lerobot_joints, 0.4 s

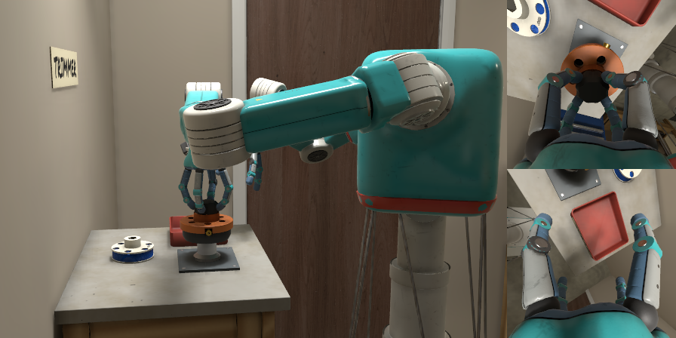R joints 52 24 -41 115 -130 99 -63, 434 -35 145, 31 34 -89, 74 -68 0, 126, tips 0 -73 123, 72 0 123, 0 72 123, -72 0 123. L joints 66 45 -57 107 -100 99 -17, 430 169 120, -1 0 -100, 4 -100 0, 40, tips 0 28 122, 26 0 123, 0 -26 123, -28 0 123. Torso joints 511. Base. Camera 19 1260 388, 27 -95 -16, -96 -27 0
{"right_j1.pos": 52.2, "right_j2.pos": 23.8, "right_j3.pos": -40.6, "right_j4.pos": 114.9, "right_j5.pos": -129.8, "right_j6.pos": 98.6, "right_j7.pos": -62.9, "right_grip.pos": 100, "right_thumb_x.pos": 0.0, "right_thumb_y.pos": -72.6, "right_thumb_z.pos": 123.2, "right_index_x.pos": 72.4, "right_index_y.pos": 0.0, "right_index_z.pos": 123.3, "right_middle_x.pos": 0.0, "right_middle_y.pos": 72.4, "right_middle_z.pos": 123.3, "right_ring_x.pos": -72.4, "right_ring_y.pos": 0.0, "right_ring_z.pos": 123.3, "left_j1.pos": 66.2, "left_j2.pos": 45.1, "left_j3.pos": -57.5, "left_j4.pos": 106.7, "left_j5.pos": -100.0, "left_j6.pos": 98.9, "left_j7.pos": -16.6, "left_grip.pos": 32, "left_thumb_x.pos": 0.0, "left_thumb_y.pos": 27.7, "left_thumb_z.pos": 122.4, "left_index_x.pos": 25.8, "left_index_y.pos": 0.0, "left_index_z.pos": 122.8, "left_middle_x.pos": 0.0, "left_middle_y.pos": -26.1, "left_middle_z.pos": 123.0, "left_ring_x.pos": -28.0, "left_ring_y.pos": 0.0, "left_ring_z.pos": 123.0, "t1.pos": 510.8, "forward.pos": 0.0, "left.pos": 0.0, "turn_left.pos": 0.0}

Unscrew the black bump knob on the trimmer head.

{"right_j1.pos": 51.9, "right_j2.pos": 23.9, "right_j3.pos": -40.7, "right_j4.pos": 114.8, "right_j5.pos": -129.9, "right_j6.pos": 98.4, "right_j7.pos": -63.1, "right_grip.pos": 100, "right_thumb_x.pos": 0.0, "right_thumb_y.pos": -72.5, "right_thumb_z.pos": 123.2, "right_index_x.pos": 72.3, "right_index_y.pos": 0.0, "right_index_z.pos": 123.3, "right_middle_x.pos": 0.0, "right_middle_y.pos": 72.3, "right_middle_z.pos": 123.3, "right_ring_x.pos": -72.3, "right_ring_y.pos": 0.0, "right_ring_z.pos": 123.3, "left_j1.pos": 65.3, "left_j2.pos": 44.2, "left_j3.pos": -56.2, "left_j4.pos": 106.5, "left_j5.pos": -101.0, "left_j6.pos": 99.9, "left_j7.pos": 35.0, "left_grip.pos": 20, "left_thumb_x.pos": 0.0, "left_thumb_y.pos": 6.8, "left_thumb_z.pos": 112.9, "left_index_x.pos": -5.4, "left_index_y.pos": 0.0, "left_index_z.pos": 105.2, "left_middle_x.pos": 0.0, "left_middle_y.pos": 5.5, "left_middle_z.pos": 105.1, "left_ring_x.pos": 4.5, "left_ring_y.pos": 0.0, "left_ring_z.pos": 105.4, "t1.pos": 512.3, "forward.pos": 0.1, "left.pos": 0.0, "turn_left.pos": 0.0}
